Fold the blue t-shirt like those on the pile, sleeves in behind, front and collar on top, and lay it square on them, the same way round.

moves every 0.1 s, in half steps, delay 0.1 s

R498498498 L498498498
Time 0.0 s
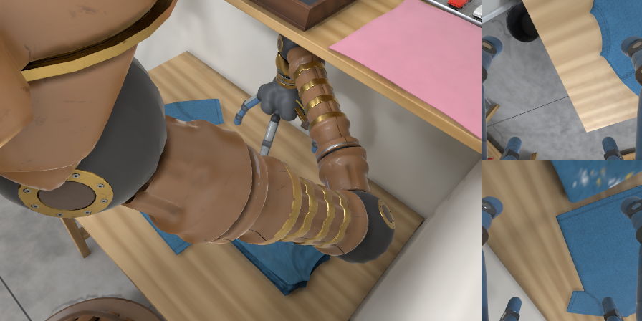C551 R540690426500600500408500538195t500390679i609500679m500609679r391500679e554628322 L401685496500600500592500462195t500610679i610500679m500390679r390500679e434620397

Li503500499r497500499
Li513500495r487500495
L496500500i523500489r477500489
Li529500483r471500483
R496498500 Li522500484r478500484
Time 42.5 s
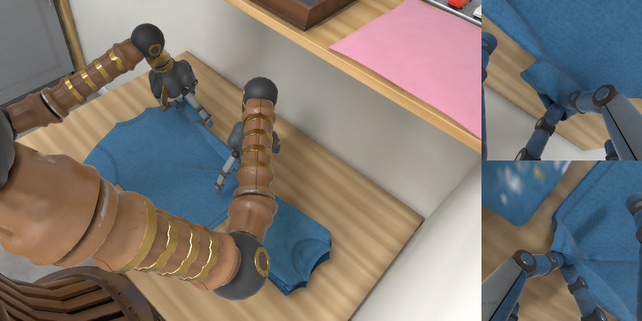C551 R524722420500600500433500574000t500491678i615500677m500510678r385500677e510652316 L475714476527593525431537438000t500511675i616500677m500491674r385500677e371676403

hold
R496498498
R496498496 L498498496
hold
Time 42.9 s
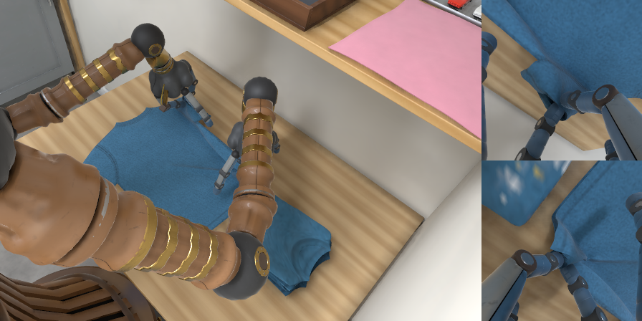C551 R524722420500600500433500574000t500491678i615500677m500510678r385500677e510652316 L475713476527593525431537438000t500511675i616500677m500491674r385500677e371676403

hold
hold
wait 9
R494500496 L489500491502498496500
R489500491 L479502483507498492500
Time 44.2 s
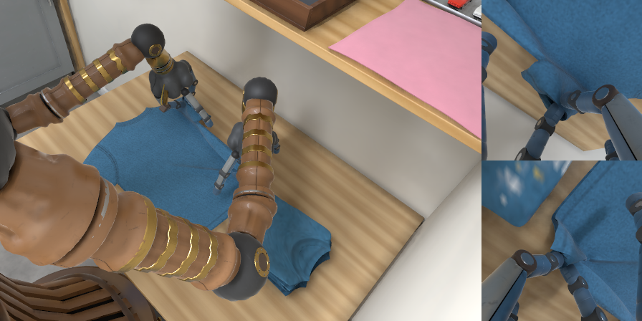C551 R524722420500600500433500574000t500491678i615500677m500510678r385500677e510652316 L475713476528593525432538438000t500511675i616500677m500491674r385500677e371676403

R485500487 L476504476509498491500
R485502487 L476506476509496493500
R489504491 L477508478507496492500
R491504491 L477508480507496492500e475502456
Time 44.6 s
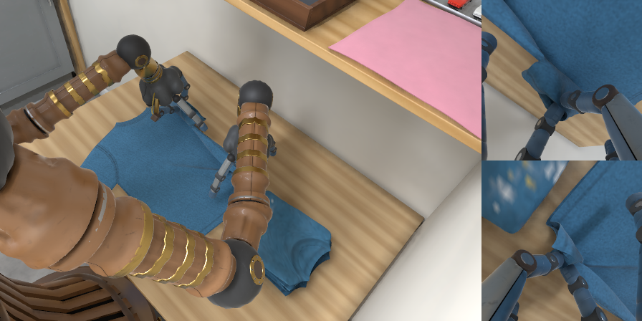C551 R521723417500600500433500574000t500491678i615500677m500510678r385500677e508654314 L470715471533589531435545438000t500511675i616500677m500491674r385500677e366677391

R489504491 L477508480509496493500
R487504491 L479508481509496493500
R485504489 L477510480507496492500
R487504489 L477512480506496494500
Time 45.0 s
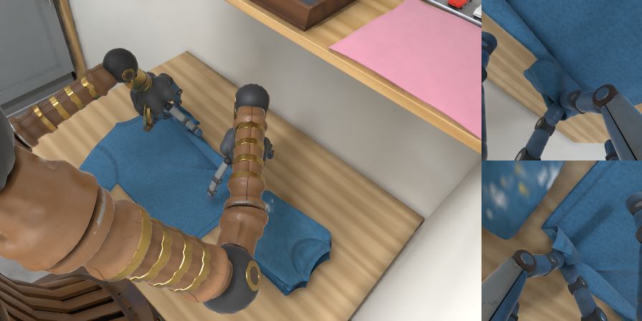C551 R519724415500600500433500574000t500491678i615500677m500510678r385500677e507655312 L466717467537586537440552439000t500511675i616500677m500491674r385500677e359677380

R489506489 L477514480508496495500
R487508491 L477514478509496493500
R487508491 L477516478509496493500e469490460
R487508491 L479518481506498494500e466492474
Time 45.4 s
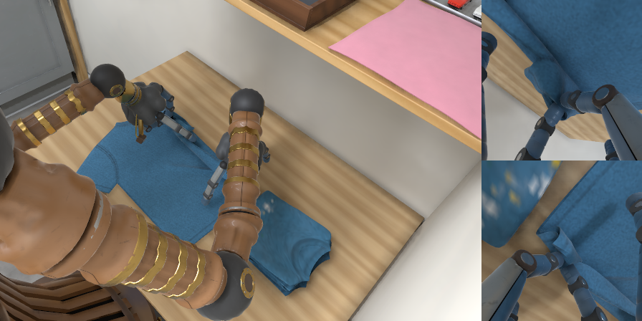C551 R516726413500600500433500574000t500491678i615500677m501510678r385500677e504657310 L461720463539582542444558440000t500511675i616500677m500491674r385500677e354675369

R489508491 L479518483506498494500e467492480
R491508491 L481516485506496494500e469492480
R492508493 L485514487506496494500e473494482
R492508493e502498498 L487514489506498494500e475494486
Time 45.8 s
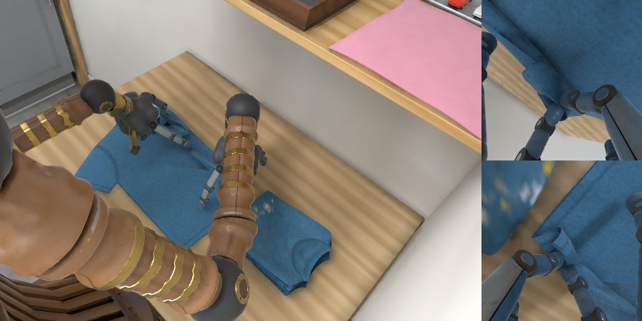C551 R514728411500600500433500574000t500491678i615500677m501510678r385500677e502659308 L457724460542578547448563442000t500511675i616500677m500491674r385500677e346673363

R492508493 L489514489506498494500e477494488
R492508493 L487516489506496494500e477494490
R492508493 L489514489506498494500e478494492
R492508495 L489514491504498496500e482494495
